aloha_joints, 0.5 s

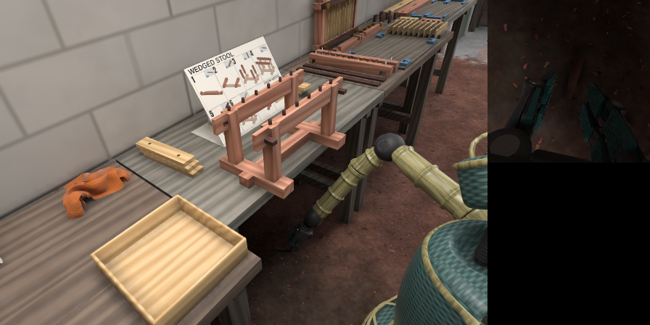R joints 104 1 32 91 -105 -9 51, 775 130 72, 26 39 -88, 83 -56 -1, 43. Torso joints 20. Base. Camera -206 704 1438, 76 -28 -59, -41 -91 -10
[1.815, 0.024, 0.560, 1.585, -1.833, -0.162, 0.882, 0.39, 0.020, 0.000, 0.000, 0.000]

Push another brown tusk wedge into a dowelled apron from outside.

[1.733, 0.007, 0.684, 1.421, -1.295, -0.428, 0.298, 0.39, 0.020, 0.000, 0.000, 0.000]
